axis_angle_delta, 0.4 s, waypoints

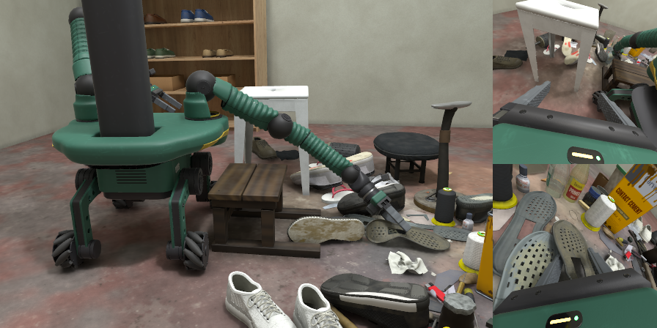R -51 -884 46, -52 -62 -59, -78 7 62, 58. L 448 3 391, 0 -82 -58, -100 1 -1, 110. Base. Camera -1320 -466 687, 95 8 -30, 8 -100 -3

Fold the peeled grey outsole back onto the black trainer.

right position: -0.4 0.1 0.9; gripper: 4.6
left position: 0.0 0.0 0.0
base: 0.0 0.0 0.0
